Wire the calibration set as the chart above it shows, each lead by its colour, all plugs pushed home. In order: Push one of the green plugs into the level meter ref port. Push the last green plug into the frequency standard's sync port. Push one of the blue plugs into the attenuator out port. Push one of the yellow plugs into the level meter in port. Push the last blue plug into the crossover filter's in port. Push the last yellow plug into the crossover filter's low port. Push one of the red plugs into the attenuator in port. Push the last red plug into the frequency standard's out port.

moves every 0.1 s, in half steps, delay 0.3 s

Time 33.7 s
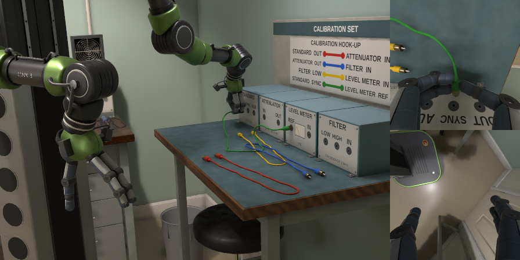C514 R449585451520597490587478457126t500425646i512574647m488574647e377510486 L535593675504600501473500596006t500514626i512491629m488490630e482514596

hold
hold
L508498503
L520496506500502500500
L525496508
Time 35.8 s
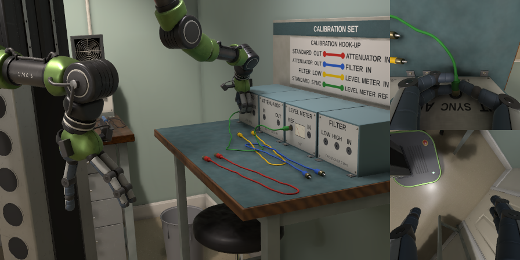C514 R449585451520597490587478457126t500425646i512574647m488574647e377510486 L542594678504600501477500597006t500514626i512491629m488490630e488511600

Lt500500501i500497499m500498499
Lt500506503i500490501m500492501
Lt500507503i500490501m500491501
Lt500507502i500491501m500492500
Lt500503501i500496501m500496500
Li500499500
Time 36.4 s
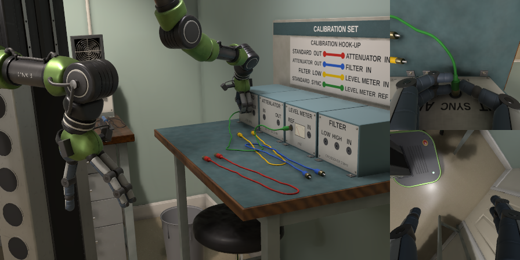C514 R449585451520597490587478457126t500425646i512574647m488574647e377510486 L542593678504600501477500597014t500517628i512486630m488486630e488511600

L494494497500502500500t500501500i500499500m500499500
L484472490500508500500
L473450479500518500500
L464434448500530500500
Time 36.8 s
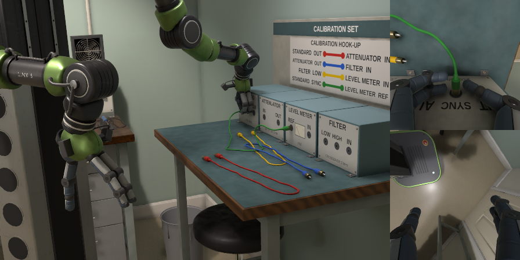C514 R449585451520597490587478457126t500425646i512574647m488574647e377510486 L542593678504600501477500597024t500521630i512480631m488480631e488511600

L461434414500538500500
L475448383499542499500
L495466363500544497500
L516482353499546499500
